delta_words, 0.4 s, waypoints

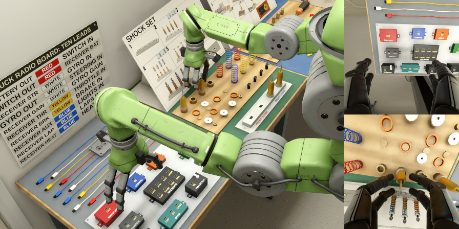R 16 859 1067, 0 100 0, -45 0 -89, 32, tips 19 -24 147, 18 24 147, -18 24 146, -18 -24 146. L -156 758 566, 0 100 0, 61 0 79, 126, tips 18 74 147, 18 -74 147, -18 -74 147, -18 74 147. Base. Camera 910, -6 69 72, 100 8 0

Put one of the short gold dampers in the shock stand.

R right 0 close 8t500505500i500494499m500494499r500506499 L right 0 B500500500
